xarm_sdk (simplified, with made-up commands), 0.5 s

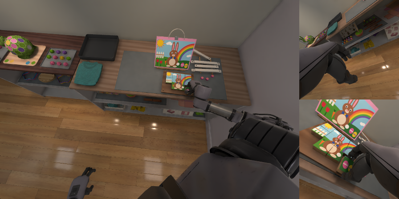R 301 -506 69, 1 0 -100, 67 -74 1, 46, tips 15 16 124, 23 76 125, 5 77 125, -12 43 56, -28 40 51. L 260 332 96, 0 0 -100, -85 53 0, 60, tips 15 -9 124, 24 -84 126, 5 -84 126, -11 -40 66, -27 -38 59. Base. Head -39 69. Camera 203 -36 828, 28 -23 -93, -63 -77 0
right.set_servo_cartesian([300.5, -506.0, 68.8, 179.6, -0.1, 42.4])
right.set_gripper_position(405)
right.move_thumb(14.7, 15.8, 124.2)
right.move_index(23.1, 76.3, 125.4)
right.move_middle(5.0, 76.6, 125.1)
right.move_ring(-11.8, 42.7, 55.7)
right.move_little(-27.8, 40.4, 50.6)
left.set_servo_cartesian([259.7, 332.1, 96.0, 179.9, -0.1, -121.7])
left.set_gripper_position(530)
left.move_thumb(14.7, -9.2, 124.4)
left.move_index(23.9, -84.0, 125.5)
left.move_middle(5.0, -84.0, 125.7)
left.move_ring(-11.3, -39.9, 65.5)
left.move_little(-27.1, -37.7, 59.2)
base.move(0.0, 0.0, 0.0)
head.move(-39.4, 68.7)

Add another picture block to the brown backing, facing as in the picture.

right.set_servo_cartesian([300.2, -506.7, 51.0, 179.6, 0.4, 42.4])
right.set_gripper_position(272)
right.move_thumb(16.7, 33.3, 121.2)
right.move_index(22.1, 67.2, 124.1)
right.move_middle(5.0, 67.7, 123.1)
right.move_ring(-11.6, 42.7, 55.6)
right.move_little(-27.4, 39.6, 51.2)
left.set_servo_cartesian([259.6, 332.2, 96.1, 179.9, -0.1, -121.7])
left.set_gripper_position(529)
left.move_thumb(14.6, -9.5, 124.3)
left.move_index(24.3, -84.1, 125.6)
left.move_middle(5.0, -84.2, 125.7)
left.move_ring(-11.5, -39.9, 65.6)
left.move_little(-27.1, -37.7, 59.3)
base.move(-0.2, -0.1, 0.0)
